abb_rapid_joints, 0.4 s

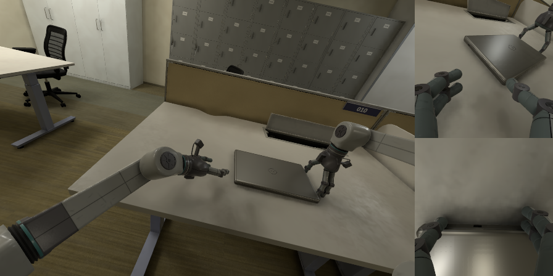R joints 58 120 -69 76 -59 74 -4, 322 -786 18, 3 4 -100, -76 65 1, 112, tips 0 -65 145, 12 64 147, -12 65 146. L joints 90 -14 -85 55 -65 31 -122, 542 -422 56, -1 -91 -41, -96 -10 26, 66, tips 0 43 146, 12 -40 147, -12 -40 147. Torso joints 123. Camera 239 -63 455, 62 -59 -52, -59 -79 18
T_ROB_R: MoveAbsJ [58.3,119.6,-69.2,75.6,-59.0,74.3,-4.1], vmax, fine, tool0;
T_ROB_R: g_MoveTo 112.1;
T_ROB_R: Set_thumb [0.0,-64.7,145.4];
T_ROB_R: Set_index [11.5,64.1,146.7];
T_ROB_R: Set_middle [-11.5,65.0,146.5];
T_ROB_L: MoveAbsJ [90.1,-13.6,-84.7,54.7,-65.5,31.0,-122.3], vmax, fine, tool0;
T_ROB_L: g_MoveTo 65.9;
T_ROB_L: Set_thumb [0.0,42.6,145.6];
T_ROB_L: Set_index [11.5,-40.5,146.9];
T_ROB_L: Set_middle [-11.5,-40.5,146.9];
Set_torso [123.4];

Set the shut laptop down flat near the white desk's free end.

T_ROB_R: MoveAbsJ [55.3,114.9,-61.5,75.1,-62.2,76.4,-5.4], vmax, fine, tool0;
T_ROB_R: g_MoveTo 112.4;
T_ROB_R: Set_thumb [0.0,-64.8,145.7];
T_ROB_R: Set_index [11.5,63.8,146.5];
T_ROB_R: Set_middle [-11.5,63.5,146.4];
T_ROB_L: MoveAbsJ [87.9,-14.9,-84.4,52.5,-65.1,31.3,-125.5], vmax, fine, tool0;
T_ROB_L: g_MoveTo 66.2;
T_ROB_L: Set_thumb [0.0,42.4,145.9];
T_ROB_L: Set_index [11.5,-40.8,146.9];
T_ROB_L: Set_middle [-11.5,-40.8,146.9];
